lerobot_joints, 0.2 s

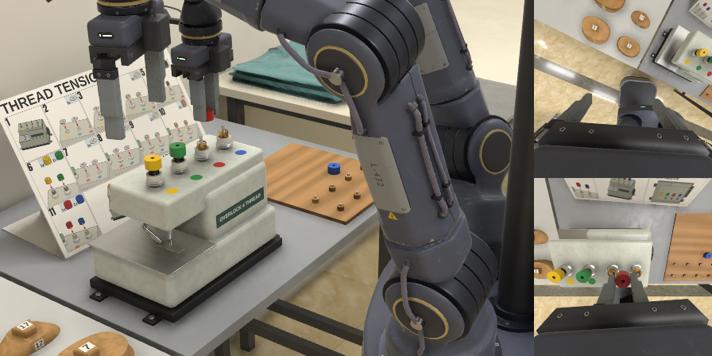R joints -47 32 -50 78 4 80 15, 493 -177 270, 0 0 -100, -26 -97 0, 26. L joints -16 14 4 62 -21 110 14, 424 223 430, 0 0 -100, 0 -100 0, 110. Torso joints 400. Base. Camera -12 1118 808, 27 -86 -43, -96 -28 -3
{"right_j1.pos": -46.6, "right_j2.pos": 31.9, "right_j3.pos": -50.3, "right_j4.pos": 78.2, "right_j5.pos": 3.8, "right_j6.pos": 80.2, "right_j7.pos": 15.2, "right_grip.pos": 23, "left_j1.pos": -16.1, "left_j2.pos": 13.9, "left_j3.pos": 4.2, "left_j4.pos": 62.1, "left_j5.pos": -21.1, "left_j6.pos": 110.0, "left_j7.pos": 14.0, "left_grip.pos": 100, "t1.pos": 400.3, "forward.pos": 0.0, "left.pos": 0.0, "turn_left.pos": 0.0}

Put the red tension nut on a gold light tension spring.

{"right_j1.pos": -47.8, "right_j2.pos": 33.6, "right_j3.pos": -49.1, "right_j4.pos": 78.3, "right_j5.pos": 4.9, "right_j6.pos": 79.4, "right_j7.pos": 17.6, "right_grip.pos": 16, "left_j1.pos": -16.1, "left_j2.pos": 13.9, "left_j3.pos": 4.2, "left_j4.pos": 62.1, "left_j5.pos": -21.1, "left_j6.pos": 110.0, "left_j7.pos": 14.0, "left_grip.pos": 100, "t1.pos": 400.3, "forward.pos": 0.0, "left.pos": 0.0, "turn_left.pos": 0.0}
